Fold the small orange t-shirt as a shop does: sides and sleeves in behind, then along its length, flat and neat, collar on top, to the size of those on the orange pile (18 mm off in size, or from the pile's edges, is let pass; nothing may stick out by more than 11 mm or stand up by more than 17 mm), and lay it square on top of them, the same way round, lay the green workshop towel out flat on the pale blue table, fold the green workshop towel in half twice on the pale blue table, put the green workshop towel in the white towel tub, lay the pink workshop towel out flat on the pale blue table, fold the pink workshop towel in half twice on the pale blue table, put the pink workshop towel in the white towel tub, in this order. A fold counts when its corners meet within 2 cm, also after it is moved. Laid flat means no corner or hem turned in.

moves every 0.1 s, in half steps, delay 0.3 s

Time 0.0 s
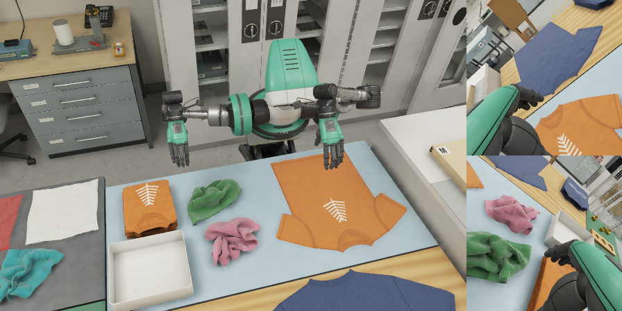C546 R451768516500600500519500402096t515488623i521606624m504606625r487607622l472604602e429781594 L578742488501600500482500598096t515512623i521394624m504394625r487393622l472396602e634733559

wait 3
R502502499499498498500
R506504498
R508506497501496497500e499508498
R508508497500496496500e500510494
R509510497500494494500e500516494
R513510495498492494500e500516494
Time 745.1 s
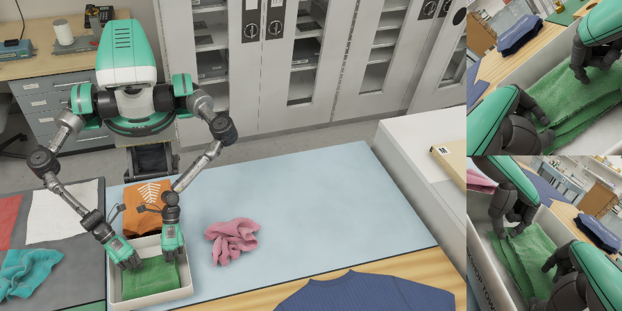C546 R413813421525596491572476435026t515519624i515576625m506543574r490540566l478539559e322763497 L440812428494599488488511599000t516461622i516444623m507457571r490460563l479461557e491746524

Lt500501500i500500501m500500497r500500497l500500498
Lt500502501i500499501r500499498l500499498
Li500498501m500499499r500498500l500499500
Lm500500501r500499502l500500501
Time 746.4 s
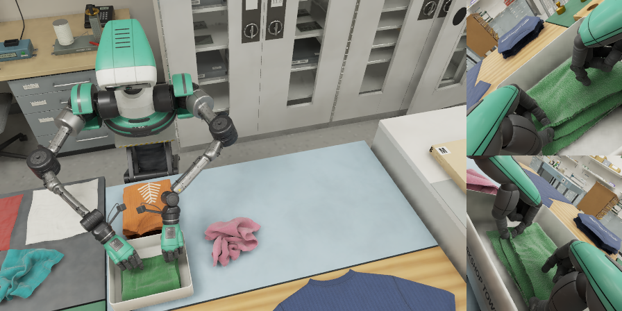C546 R413813422525596491572476435026t515519624i515576625m506543574r490540566l478539559e322763497 L440812428494599488488511599000t516460623i516445624m507456567r490459560l478460554e491746524

L498500501499500503500m500499498r500499498l500499498
R501500502501498502500t499499501 Lm500499498
hold
R500500500500500500500 L500498500
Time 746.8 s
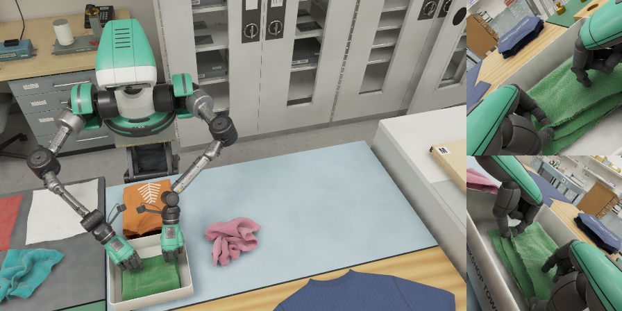C546 R413813422525596491572476435026t515519624i515576625m506543574r490540566l478539559e322763497 L440812428493599488488512599000t516460623i516445624m507456564r490458557l478458552e491746524

hold
hold
Rt500499499 L500498500502500499500
hold
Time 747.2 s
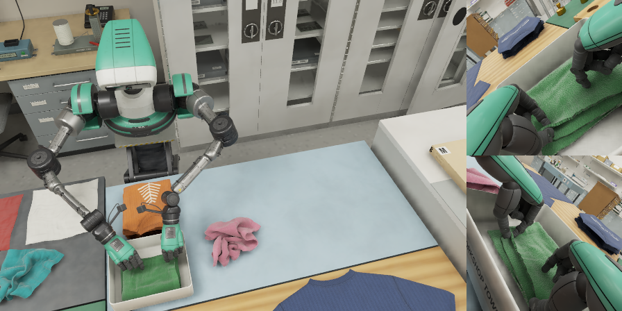C546 R413813422524597492572476435026t515518625i515576625m506543574r490540566l478539559e322763497 L440812428493599487488512599000t516460623i516445624m507455563r490457556l478458551e491746524

L501498502502500499500
L500500504504500499500
L500500504504500500500
L500498504504500500500
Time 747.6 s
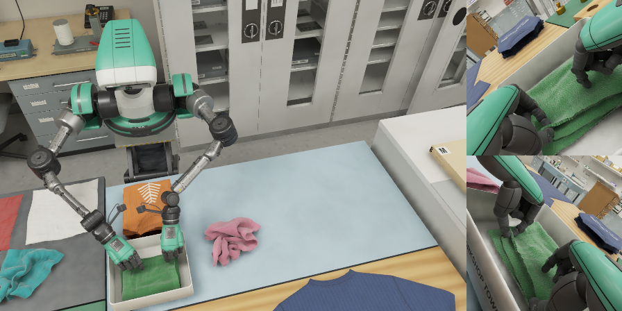C546 R413813422524597492572476435026t515518624i515576625m506543574r490540566l478539559e322763497 L440812428493599488488511599000t516460623i516445624m507455563r490457556l478458551e491746524

L500498504504500500500
L500498506504500500500
Rt500500501 L500498506504500500500
L498498507504500500500
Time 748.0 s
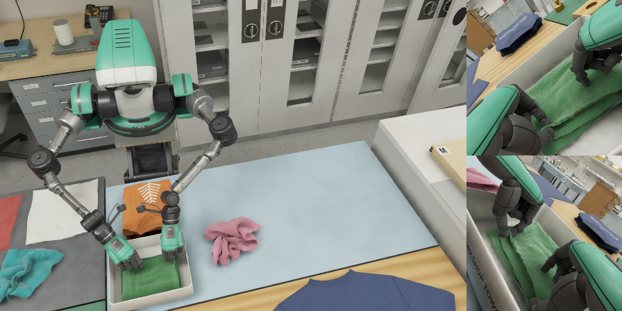C546 R413813422524597492572476435027t515518624i515576625m506543574r490540566l478539559e322763497 L440812429493599491488508599000t516460623i516445624m507455563r490457556l478458551e491745524

L498498507504500500500
L498498507504500500500
L500498506504500500500
hold
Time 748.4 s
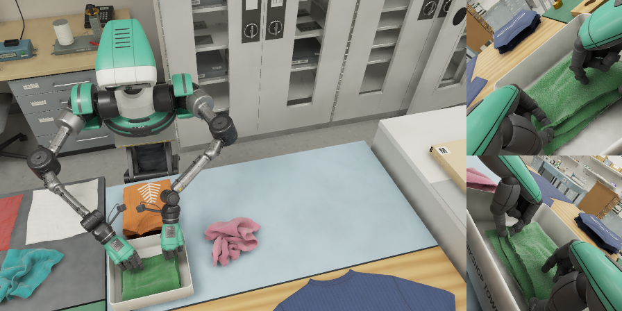C546 R413813422524597492572476435026t515518625i515576625m506543574r490540566l478539559e322763497 L439812430493600494488505599000t516460623i516445624m507455563r490457556l478458551e491745524

Rt500500499 L501500502
hold
hold
Rt500499500
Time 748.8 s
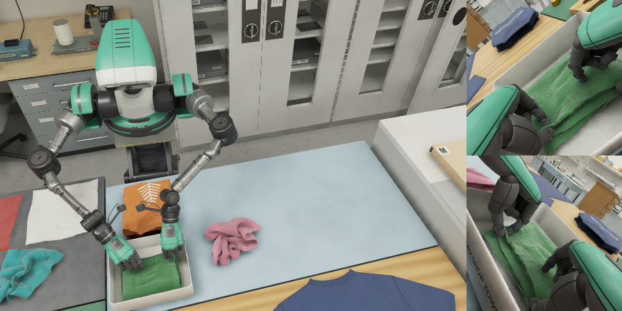C546 R413813422524597492572476435026t515518624i515576625m506543574r490540566l478539559e322763497 L439812431493600496488503599000t516460623i516445624m507455563r490457556l478458551e491745524

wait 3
L499498503
L500498504497500499500
L500498504t500493498i501506498m500500501l500501501
L500498504497500499500t500498499i500501499m500500502r500500503l501502503
Rt500500501 Lt499506501i499494501m499500506r500501504l501502506
R502500499 L500498504498500501500t500509501i499493501m499501506r500502508l501502507
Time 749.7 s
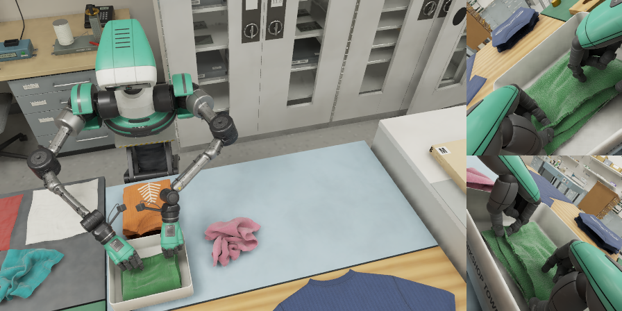C546 R413813422524597492572476435026t515518624i515576625m506543574r490540566l478539559e322763497 L439812431493600495488504599000t516460623i516445624m507455563r490457556l478458551e491745524

L500496504t500510501i499492501
L500494504i499494500m500500502r500501504
L499492503502500499500t500504500m500500502r500500502
L499492503t500503500i500496500m500500502r500500501
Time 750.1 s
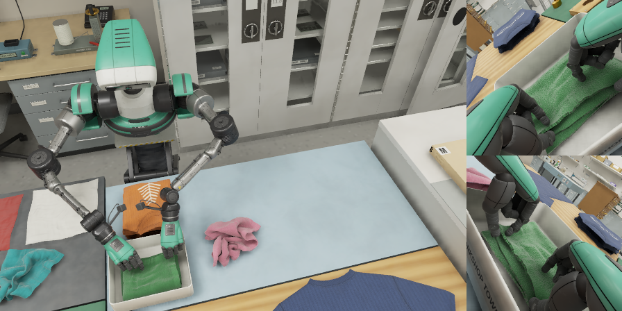C546 R414813421524597492572476435027t515518625i515576625m506543574r490540566l478539559e322763497 L439811432493600494488505599006t515469624i515438625m506456569r490459564l479461559e492745525

Rt501500499 L499492503503502501500t500503500m500500502
L499494503m500500502
L501496502t500502500i500499500
Lm500500501
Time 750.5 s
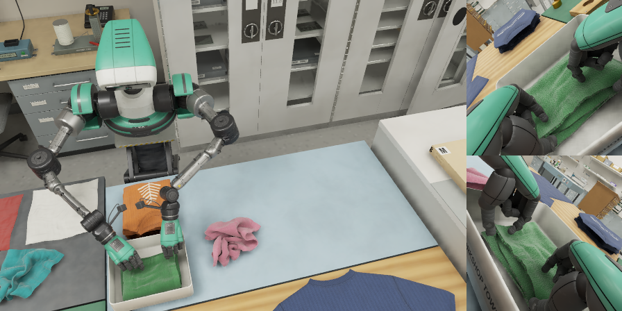C546 R414813421524597492572476435026t515518625i515576625m506543574r490540566l478539559e322763497 L439810433493600495488504599014t515473624i515433625m506456572r490460566l479461559e492744525

Lm500501501
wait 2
R501492502t500500501 L500490500t500501500i499499500e497488499
R499484503 L499480498497498499500t500502500i499497500
R499472503 L500466494t500502500i500497500
R498464501 L499460492496500500500t500503500i500497500
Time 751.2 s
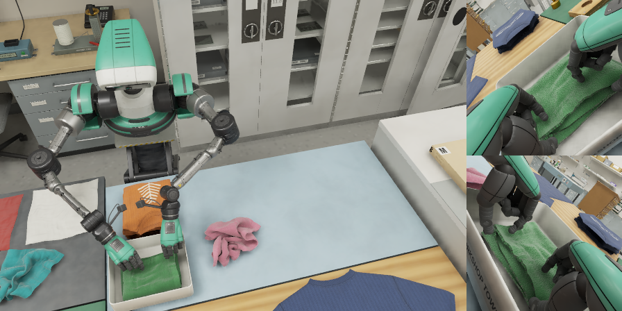C546 R414813421524597492572476435026t515518624i515576625m506543574r490540566l478539559e322763497 L439810433493600496489504599015t515475624i515432625m506457574r490460566l479461559e492743525

R500456500e497476497 L501454491494500500500t500503500i500498500
R500456500t500499500i500501500 L502454493494500500500t500503500i500497500
R498456501502506499500 L505452492492498501500t500503500i500497500
R496458500501510497500t500498499i500502500 L512452491489500504500t500503500
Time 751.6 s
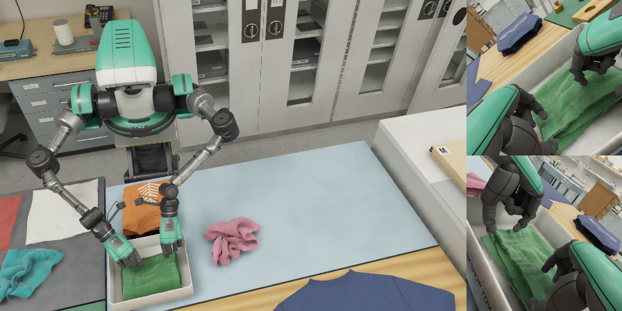C546 R413808422525597491572476435026t515518625i515576625m506543574r490540566l478539559e321760497 L439803431493600493488506599020t515478624i515429625m506457574r490460566l479461559e493740526

R494456496501512497500t500498500i500502500 L519456495488500507500t500504500i500497500
R494458496501512497500t500498500 L526458497488500507500
R493458492503514497500t500497500i500503500 L535460498488500507500t501504500i500496500e529488526
R492460490503514497500 L540462500488500507500
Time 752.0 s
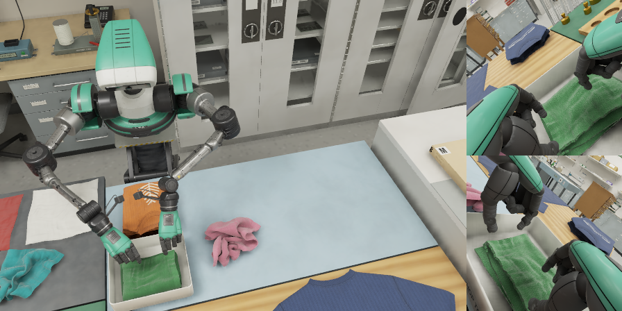C546 R413799421525596491569475432029t515517624i515577625m506543574r490540566l478539559e319756497 L441794429491599487488512598025t515481624i515425625m506457574r490460566l479461559e495738528

R490464489501512497500t500497500i500503500 L543466501489500506500t500504500i500496500
R492466490499510498500 L541470502489500506500t500502500i500498500
R491476493502508499500e498482501 L535476502491500505500t500502500i500498500
R493482494502506499500t500499500 L526484501
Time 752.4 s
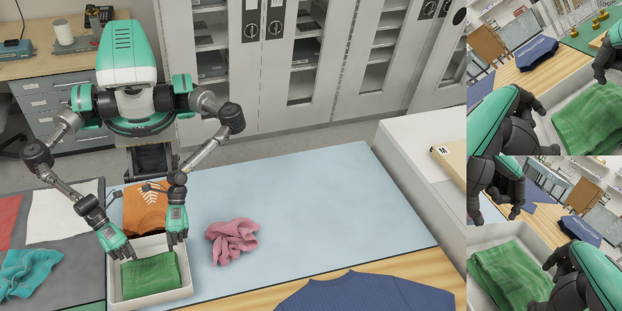C546 R412791420526596490562476426033t515514624i515580625m506543574r490540566l478539559e319753497 L447786429487597478487520597031t515485624i515421625m506457574r490460566l479461559e501737534

L513492501498502501500i500499500
R497498499500502500500 L504498500t500501500
hold
R500498500
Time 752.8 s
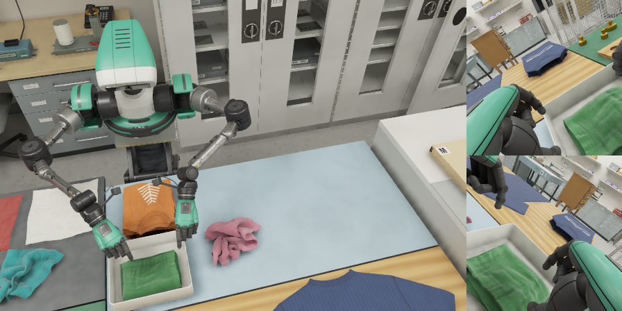C546 R410787418527596489558475422035t515512625i515581625m506543574r490540566l478539559e318750497 L454782429484595474486524596034t515487624i515419625m506457574r490460566l479461559e505737537

hold
R502500499 L497500499
R502500495 L493502492
R502502489497498499500t500503500i500497500 L487506483497500499500t500497500i500503500
R504504482t500507499i500493499m500500498r500500498l500500499 L481510477t500492500i500507500m500500498r500500499l500500499
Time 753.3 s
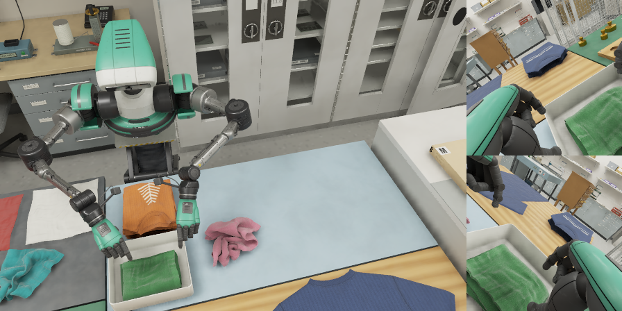C546 R410787418526596489557475422035t515512625i515581625m506543574r490540566l478539559e319750497 L454782429484595474487524596035t515488624i515419625m506457574r490460566l479461559e505737537

R504510477498498501500t500501500i500499500m500500501r500500501l501500500 L477516472497500497500t500499500i500501500m500499500r500500501l500500501
R506512475496496501500t500505500i500495500m500500499r500500499 L476518468499500496500t500495500i500505500r500500499l501500500
R504514475t500501500i500500501m500500501r500500501 L476522468499500496500t499500500i500500501m500500501r500500501
R504514477496496500500t500504500i500496500 L476520470497502497500t500499500i500500501
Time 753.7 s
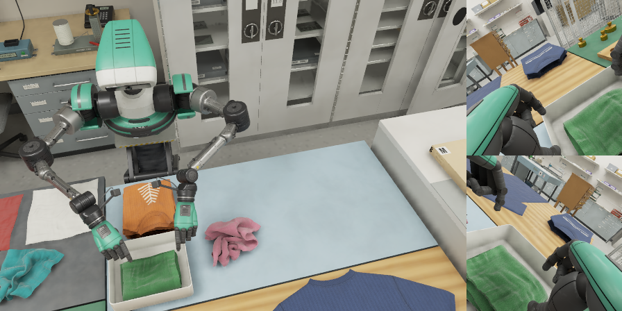C546 R411787415527596489558474423029t515516624i515577625m506543573r490540565l478539559e321751496 L451783425484595473487525596028t515484624i515423625m506457573r490460565l478461559e501738533

R504516477496498500500t500501500i499500500 L477524472497502497500t500499500i500502500
R505520479496496500500 L480524473497500497500i500502499e470506477
R503520480496496500500t500501500i500497500 L482526475497500497500i500504499
R504522482496496500500t500506499i501493499m500500498r500500498l500500499 L485526478496500495500t500494499i500507499m500500499r500500499l500500499
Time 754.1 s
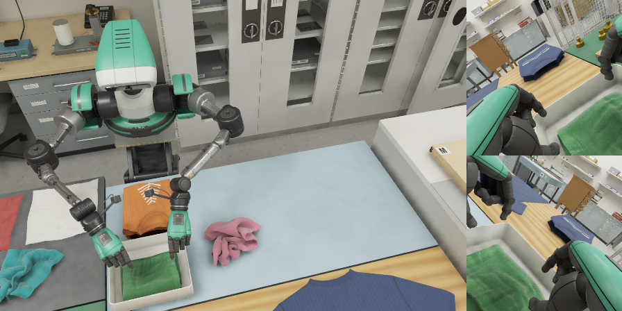C546 R411790410527595487560473425025t515519624i515575626m506543574r490540566l479539559e326754495 L446788419486595472489527596028t515483624i515423626m506456574r490460566l479461559e495740528

R503524484496498501500t500501500i501498500m500501500r499500500l500499500 L489528481t501500500i500499500m500500501r500501500l500500501
R505526485496498501500t500505499i500495499m500500499r500500499l500500499 L491528482497502497500t500496500i500503500m500500499r500500499l500499500
R503524484496498500500t500500501i499500500m500500501r500500501l500500501 L494530483497502497500t500500501i500500501m500500501r500500501l500500501
R503526486496496500500t500502500i500498500 L496530484t500498500i500502500r500499500
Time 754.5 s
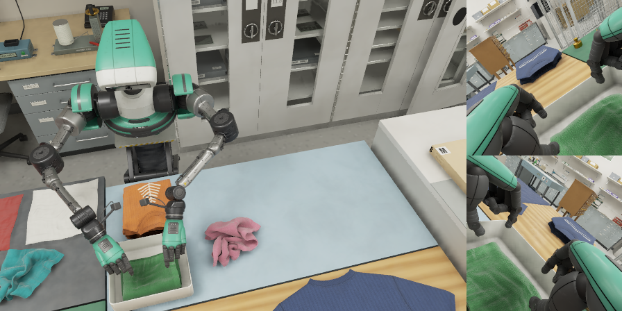C546 R412795406527595485562471427020t515522624i515571625m506543573r490540565l479539559e330757494 L443793414489595470489529595021t515479624i515429625m506457573r490460566l479461559e490743524

R501526487t500506499i501494499m500500499r500500499l500500499 L499530485497500497500t500493499i500507499m500500499r500500498l500500499
R502530489t500499500i500501500m500500501r500500501l501500500 L500532489t500499500i499500500m500499500r499500500l501500500
R503534490498500501500t500498501r500500501l500500501 L503536490i500498500r500500501l501500500
R503536490i499504501r500500501l500500501 L503538490m500500501r500500501l500500501
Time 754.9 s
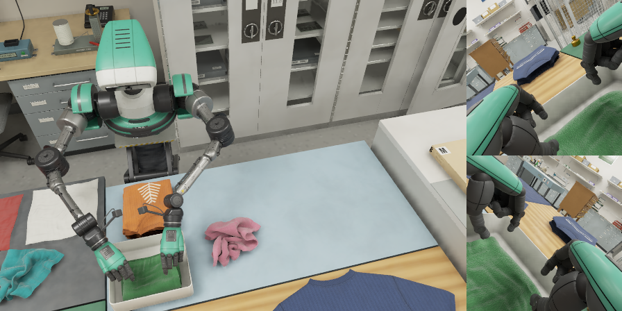C546 R413800403527595483564469430018t515524624i515570625m506543574r490540566l479539560e333760494 L442799410490595469491530595019t515478624i515430625m506457574r490460566l479461560e487746521

R502538493t500499500 L502538493i500499500e487516494
R500536496 L501534497
R502530499 L500526500
R501522502 L501522502
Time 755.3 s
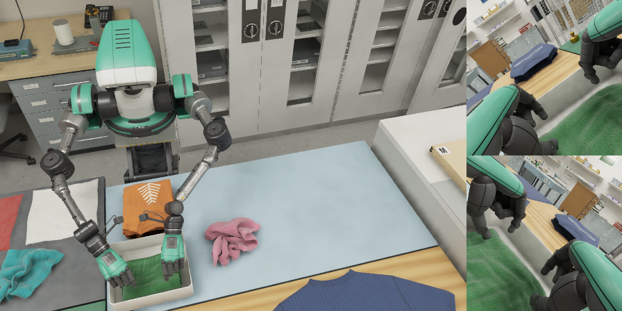C546 R414807401527595483564469430019t515523625i515571625m506543574r490540566l479539560e337764494 L442806408491594468491531595019t515477624i515429625m506456574r490460566l479461560e484751520

R500512500 L500514500
hold
R500504500 L500504500
hold
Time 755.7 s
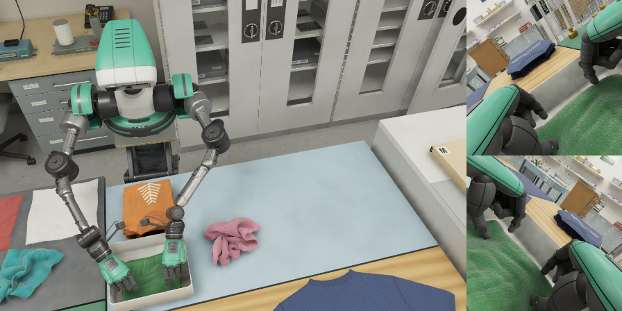C546 R414812400527595483564469430019t515523624i515571625m506543574r490540566l479539560e339766495 L442812408491594468491531595019t515476624i515429625m506456574r490460566l479461560e483753520

Lt500502500
Rt500498501
L500504500
R499504503 L499504503
R498504505 L498504505t500503500
R496506508 L496504508502500499500
R495504510t500496500e483494500 L497504510t499505501
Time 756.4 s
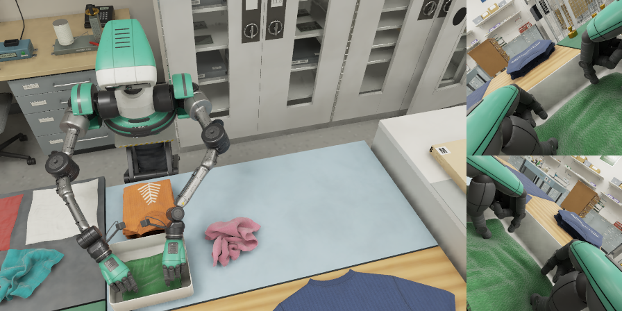C546 R414812400527595483564469430019t515524625i515571625m506543574r490540566l479539560e339766495 L442812408491594468491531595018t515476624i515429625m506456574r490460566l479461560e484753520

R496504512e481492501 L498504511
R496504512t500494500e481494501 L498504511
R496506512e483500500 L496504512t499506501
R498504511t500494501 L498504511
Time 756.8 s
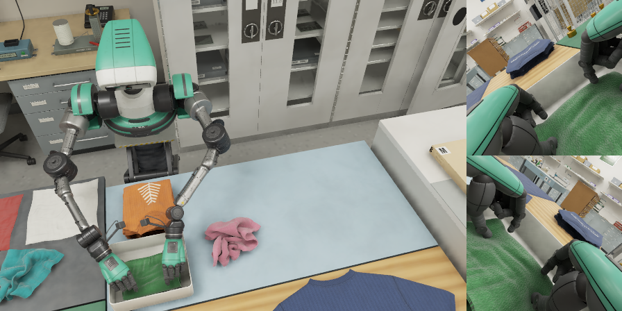C546 R413813402527595482564469430017t515526624i515571625m506543574r490540566l479539560e336765495 L442812409491594468491531595017t515475624i515429625m506456574r490460566l479461560e485752520

R496502512 L496504512t500507501
R496502512t500493501 L498504511
R496504512 L496504512t500507501
R497504510t501494501 L498504511t500508501
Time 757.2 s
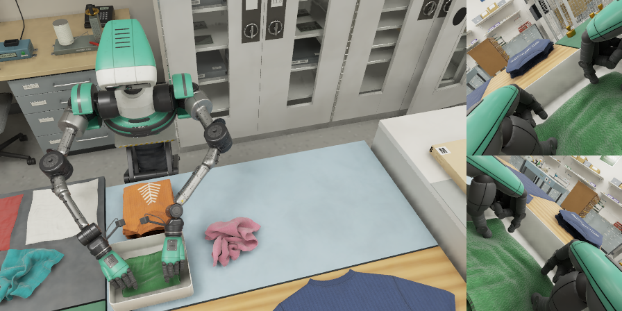C546 R413813404527595482564469430018t515524624i515571625m506543574r490540566l479539560e332765495 L441812412491594468491531595017t515475624i515429625m506456574r490460566l479461560e486752521

R498504511t501494501 L498504511
R498504511 L498504511
R498504511 L498504511t499508501
R496504508 L497504510
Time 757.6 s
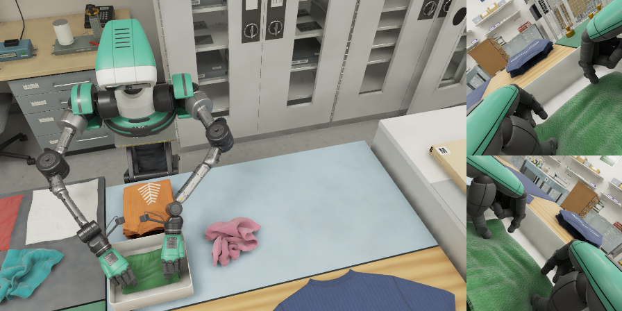C546 R412813406527595482564469430019t515523624i515571625m506543574r490540566l479539560e330764495 L441812414491594468491531595018t515476624i515429625m506456574r490460566l479461560e488752522

R498504507
Lt499507501
L501506502
hold
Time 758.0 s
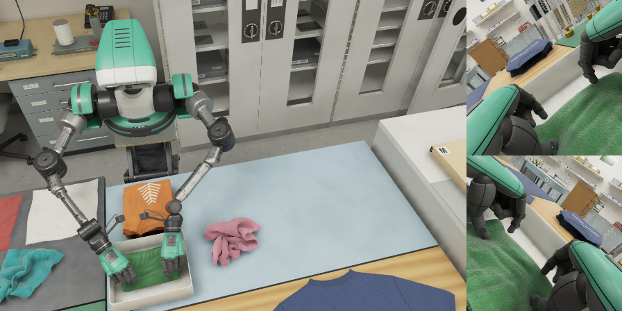C546 R411812408527595482564469430020t515522624i515571625m506543574r490540566l479539560e327764496 L440812416491594468491531595020t515477624i515429625m506456574r490460566l479461560e489752523

Rt500496501
hold
L501506502
R499506503
L500506504
R498506505 L498506507t499506501
R498506507t500496500 L499506509
